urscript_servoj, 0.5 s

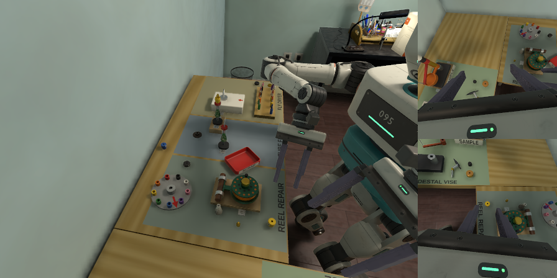R joints 89 30 -77 120 -107 71 36, 439 43 148, 36 49 -79, 83 -56 3, 48. L joints 90 59 -48 123 -100 104 52, 473 259 271, 61 -5 -79, -8 -100 0, 128. Torso joints 286. Base. Camera 744 415 729, -14 -71 -69, -98 21 -2
servoj([1.5565, 0.5190, -1.3369, 2.0893, -1.8619, 1.2436, 0.6197]) # right
rq_move(160) # right
servoj([1.5633, 1.0304, -0.8435, 2.1524, -1.7498, 1.8129, 0.9099]) # left
rq_move(1) # left
set_torso([0.286])
set_base([0.000, 0.000, 0.0000])

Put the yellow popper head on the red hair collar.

servoj([1.4541, 0.2916, -1.4724, 1.8519, -2.0777, 1.2338, 0.8043]) # right
servoj([1.5632, 1.0310, -0.8427, 2.1522, -1.7488, 1.8118, 0.9092]) # left
rq_move(0) # left
set_base([0.000, 0.000, -0.0001])
